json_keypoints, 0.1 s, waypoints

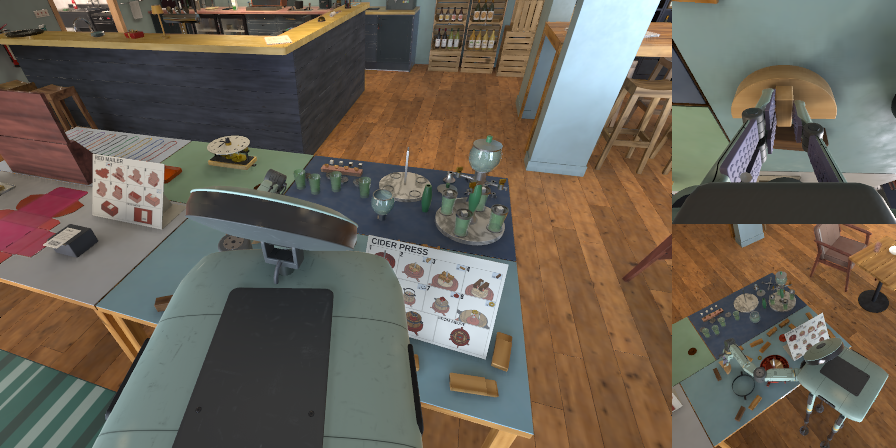R 873 277 53, 8 37 -93, -98 21 0, 17. Base. Camera -259 -122 952, 78 6 -62, 5 -100 -4
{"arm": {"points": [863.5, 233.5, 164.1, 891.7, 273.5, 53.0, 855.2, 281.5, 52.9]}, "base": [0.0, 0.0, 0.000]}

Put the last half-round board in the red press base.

{"arm": {"points": [864.5, 233.9, 165.1, 883.4, 275.2, 53.6, 863.3, 279.4, 53.6]}, "base": [-0.2, 0.0, 0.000]}
